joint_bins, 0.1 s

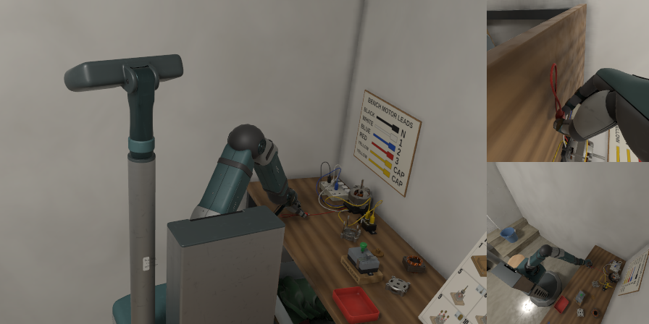R joints 56 33 108 -19 -60, 403 -550 32, -14 -72 -68, 98 -22 2, 1, tips 16 35 124, 16 58 125, 7 44 64. Torso joints 510. Base. Camera -945 426 943, 81 -43 -40, -44 -89 7

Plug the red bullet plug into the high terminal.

132 124 127 133 149 0 128 128 128 128 128 128 128 128 128 128 128 128 128
